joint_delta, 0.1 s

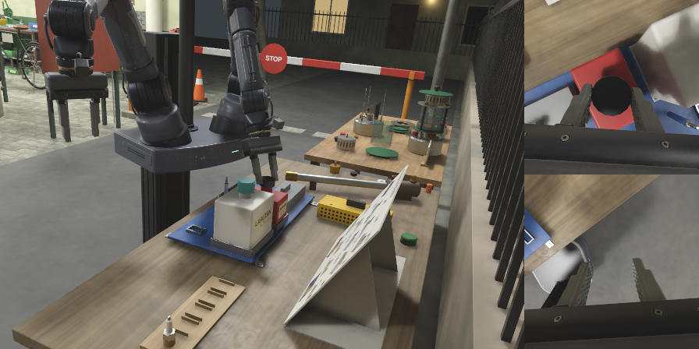R joints 38 11 -3 82 -15 73 -28, 351 -540 336, 0 0 -100, -17 -99 0, 48. L joints -62 56 -31 108 -7 13 38, 447 -56 155, 40 -7 -91, -16 -99 1, 45. Torso joints 580. Base. Camera 1231 -898 592, -65 68 -35, 70 71 7

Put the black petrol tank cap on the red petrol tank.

R500500500499500501500500 L505501504496500506498515 B500500500
